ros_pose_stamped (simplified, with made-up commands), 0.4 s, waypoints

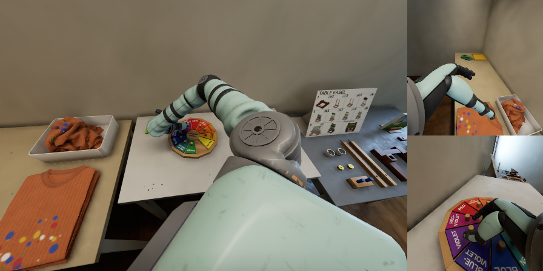R 446 -429 59, 39 -49 -78, -77 -64 1, 20, tips 13 17 104, 13 61 105, 6 37 61. L 464 239 559, 59 -52 -61, -63 -77 5, 81, tips 13 10 103, 18 -89 104, 3 -89 105. Base. Head -54 50. Camera 62 -63 633, 34 -52 -78, -81 -58 4
right_pose: {position: {x: 0.4458, y: -0.4291, z: 0.0585}, orientation: {x: 0.853, y: -0.400, z: 0.299, w: 0.149}}
right_gripper: {position: 0.0199}
right_thumb: {thumb_x: 0.0127, thumb_y: 0.0166, thumb_z: 0.1042}
right_index: {index_x: 0.0128, index_y: 0.0615, index_z: 0.1051}
right_middle: {middle_x: 0.0055, middle_y: 0.0366, middle_z: 0.0605}
left_pose: {position: {x: 0.4641, y: 0.2393, z: 0.5592}, orientation: {x: 0.850, y: -0.291, z: 0.405, w: 0.169}}
left_gripper: {position: 0.0806}
left_thumb: {thumb_x: 0.0127, thumb_y: 0.0103, thumb_z: 0.1033}
left_index: {index_x: 0.0178, index_y: -0.0890, index_z: 0.1043}
left_middle: {middle_x: 0.0034, middle_y: -0.0895, middle_z: 0.1053}
base: {forward: 0.0000, left: 0.0000, turn_left: 0.000}
head: {pan: -0.947, tilt: 0.872}

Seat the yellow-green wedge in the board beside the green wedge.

right_pose: {position: {x: 0.5583, y: -0.3483, z: 0.0660}, orientation: {x: 0.868, y: -0.272, z: 0.395, w: 0.125}}
right_gripper: {position: 0.0201}
right_thumb: {thumb_x: 0.0125, thumb_y: 0.0166, thumb_z: 0.1041}
right_index: {index_x: 0.0128, index_y: 0.0616, index_z: 0.1050}
right_middle: {middle_x: 0.0055, middle_y: 0.0368, middle_z: 0.0618}
left_pose: {position: {x: 0.4645, y: 0.2398, z: 0.5589}, orientation: {x: 0.850, y: -0.291, z: 0.405, w: 0.169}}
base: {forward: 0.0001, left: 0.0000, turn_left: 0.000}
head: {pan: -0.944, tilt: 0.871}
